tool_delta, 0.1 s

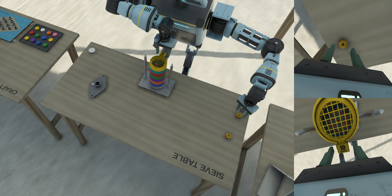R 103 1005 934, -1 100 0, -91 -1 42, 60. L 582 1190 631, 0 100 0, -55 0 84, 49. Base. Camera 1241, 0 85 52, 100 -1 0

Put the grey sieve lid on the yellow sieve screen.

R500500492500500500500
